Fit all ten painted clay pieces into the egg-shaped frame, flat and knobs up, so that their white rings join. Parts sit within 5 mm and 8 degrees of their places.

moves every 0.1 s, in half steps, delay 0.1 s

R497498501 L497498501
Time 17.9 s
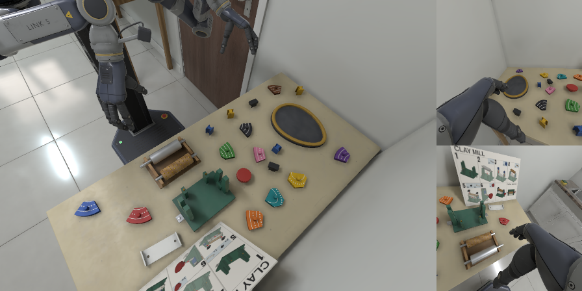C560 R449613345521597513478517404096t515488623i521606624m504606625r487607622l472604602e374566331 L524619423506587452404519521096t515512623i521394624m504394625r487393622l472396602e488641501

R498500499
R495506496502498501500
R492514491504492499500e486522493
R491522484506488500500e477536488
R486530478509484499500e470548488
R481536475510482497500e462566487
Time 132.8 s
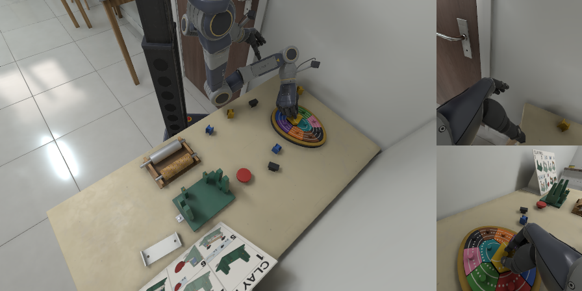C560 R590665387549584477457500410005t515528625i516553626m506543571r490541563l479539556e507646399 L556642461570569481474500403096t515512623i521394624m504394625r487393622l472396602e475643502

hold
R499500502
R499502502
R499506502
R497510501
R498512499
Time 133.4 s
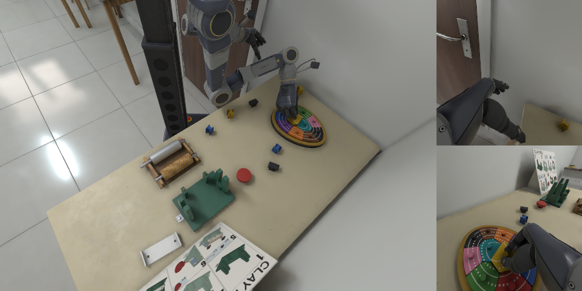C560 R590666387549584477457500410005t515528625i516553626m506543571r490541563l479539556e507646399 L556642461570569481474500403096t515512623i521394624m504394625r487393622l472396602e475643502

R498512499
R497510501
R497506501500498500500
hold
hold
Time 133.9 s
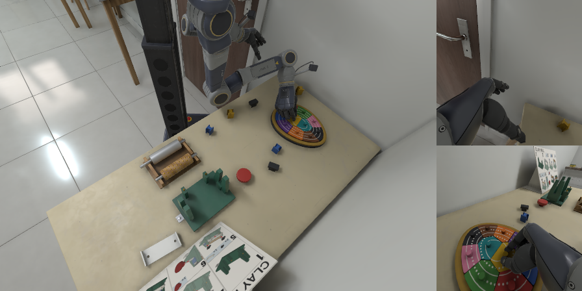C560 R590669387549584477458500409005t516528625i516553626m506543571r490541563l479539556e506646398 L556642461570569481474500403096t515512623i521394624m504394625r487393622l472396602e475643502

R498500499
hold
Rt500505499
R497498501t500502500
Rt500499500i500501500
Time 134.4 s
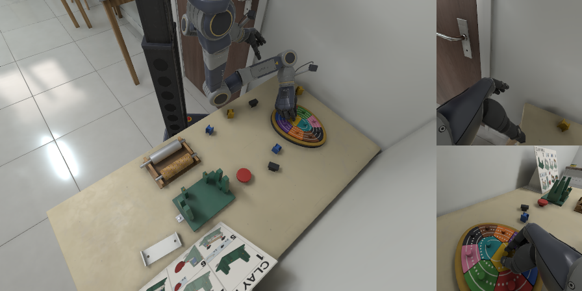C560 R590669387549584477458500409005t516528625i516553626m506543571r490541563l479539556e506646398 L556642461570569481474500403096t515512623i521394624m504394625r487393622l472396602e475643502

R500494500t500498500i500503501
R498490499t500497500i499504501
R496482499t500496500i499506501
R491474497t500491499i498520500m500500502r500500502l500500501
R475460485497502497500t500485499i499523499l500500502
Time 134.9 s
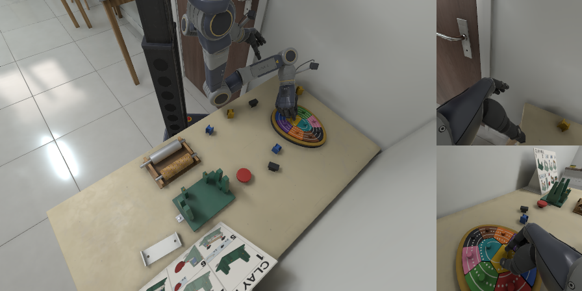C560 R589666387549584477458500409011t516524625i516556627m506543571r490541563l479539556e506646398 L556642461570569481474500403096t515512623i521394624m504394625r487393622l472396602e475643502

R455450470496506494500t499490499i499521499m500500503
R439454456496506492500t499497499i500509498r500500502l500500502
R427466447495508490500t500502500r500499501
R422476444495510490500t500503500r500499501
R422482444494510492500
